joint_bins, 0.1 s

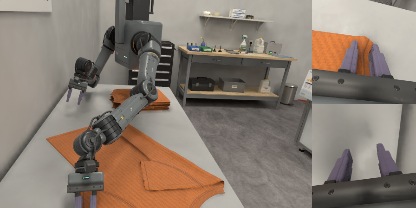R joints 26 4 -63 114 28 -114 142, 389 57 870, 30 5 -95, 93 -24 28, 49. L joints 34 50 -3 40 -15 -53 -115, 524 843 820, 21 64 -74, 94 -33 -2, 25. Torso joints 358. Base. Camera 636 1333 1344, -49 -80 -35, -86 50 8

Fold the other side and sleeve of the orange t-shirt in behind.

128 128 128 128 128 128 128 132 128 128 128 128 128 128 128 69 128 128 128 128
